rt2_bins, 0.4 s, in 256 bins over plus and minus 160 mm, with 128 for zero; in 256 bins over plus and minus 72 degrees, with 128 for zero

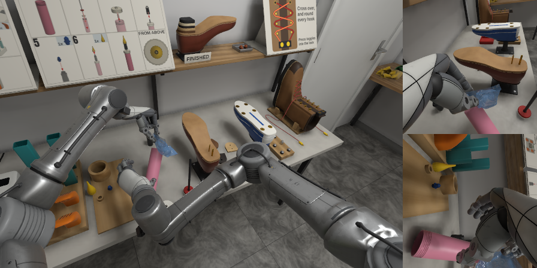R 639 76 112, 65 -45 -61, 71 66 26, 79, tips 11 3 134, 25 98 135, 6 98 135, -11 99 131. L 715 -8 201, -34 -23 -91, -56 83 0, 0, tips 17 -40 135, 18 -55 135, 7 -49 67, -11 -47 60. Base. Camera 176 118 713, 64 -37 -67, -44 -89 7

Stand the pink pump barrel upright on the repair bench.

0 129 130 125 128 129 127 60 128 128 128 128 128 128 128 128 128 128 128 128 128 128 128 128 128 128 254 128 128 128 128 128 128 128 128 128 128 128 128 128 128 128
